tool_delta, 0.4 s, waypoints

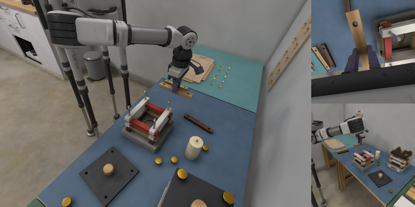R 116 419 544, 1 100 0, -51 1 -86, 21. Base. Camera 613, 4 69 73, 100 -6 0

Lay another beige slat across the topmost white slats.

R456555477499500500492 B500500500
